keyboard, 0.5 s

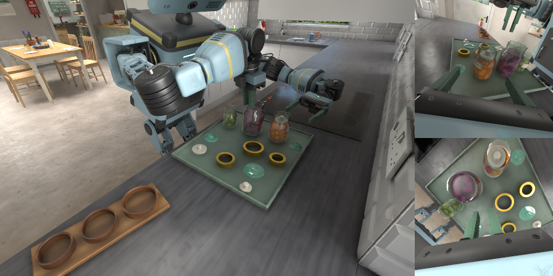R 142 306 653, 11 99 7, 48 1 -88, 20. L 362 383 708, -83 27 -49, -51 -1 86, 102. Base. Camera 1381, -1 57 82, 100 2 0

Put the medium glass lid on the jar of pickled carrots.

R> a102 f45 s4 i3 q8 l5
